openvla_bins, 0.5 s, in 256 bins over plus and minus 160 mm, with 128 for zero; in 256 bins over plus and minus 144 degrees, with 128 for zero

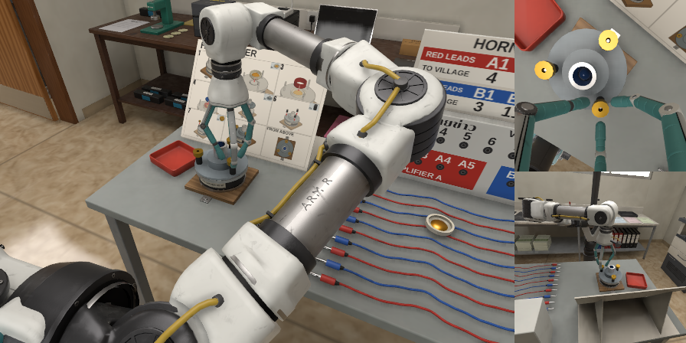R -60 -33 787, 0 79 61, 94 20 -26, 35, tips 0 -24 199, 21 12 200, -21 12 199. Base. Camera 1385, 0 -79 -61

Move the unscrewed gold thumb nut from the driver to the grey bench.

128 132 131 128 128 128 48 128 129 128 126 127 128 129 127 128 128 128 128
